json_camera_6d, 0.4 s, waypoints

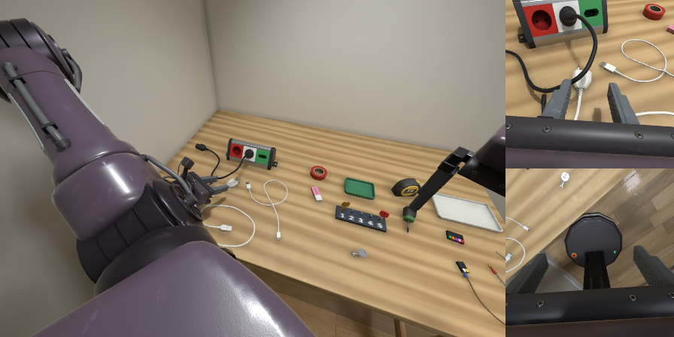R 259 79 237, 0 71 70, 59 57 -57, 110. L -112 51 684, 61 -8 79, 71 50 -50, 46. Camera 585, 0 -71 -71
{"right": {"position": [0.259, 0.079, 0.237], "rotation": [0.805, -0.418, 0.421, 0.593, 0.567, -0.572], "gripper": 0.110}, "left": {"position": [-0.112, 0.051, 0.684], "rotation": [0.355, -0.862, -0.363, 0.706, 0.501, -0.500], "gripper": 0.046}}

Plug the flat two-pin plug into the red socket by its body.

{"right": {"position": [0.260, 0.079, 0.237], "rotation": [0.805, -0.418, 0.422, 0.594, 0.566, -0.572], "gripper": 0.110}, "left": {"position": [-0.091, 0.039, 0.728], "rotation": [0.352, -0.862, -0.365, 0.704, 0.501, -0.504], "gripper": 0.046}}
